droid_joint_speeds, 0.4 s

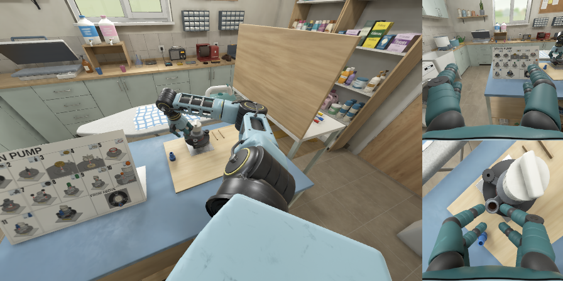R joints 36 78 -33 99 -118 98 7, 441 -518 975, 3 -32 -95, -99 -11 0, 23, tips 19 -20 131, 19 20 131, -19 19 131, -19 -19 131. L joints -7 27 63 131 109 -84 55, 369 362 1201, 78 -63 -7, -63 -77 -6, 112, tips 19 66 131, 19 -66 131, -19 -66 131, -19 66 131. Torso joints 716. Base. Head -65 42. Camera 87 -76 1423, 31 -67 -67, -91 -42 0

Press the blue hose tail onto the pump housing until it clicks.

[-0.07, 0.18, 0.02, 0.26, 0.19, -0.22, -0.49, 0.71, 0.000, 0.000, 0.000, 0.000, 0.000, 0.000, 0.000, 0.000, 0.000, 0.000, 0.000, 0.000, 0.00, 0.00, 0.00, 0.00, 0.00, 0.00, 0.00, 0.00, 0.000, 0.000, 0.000, 0.000, 0.000, 0.000, 0.000, 0.000, 0.000, 0.000, 0.000, 0.000, 0.000, 0.000, 0.000, 0.000, 0.00, 0.00]
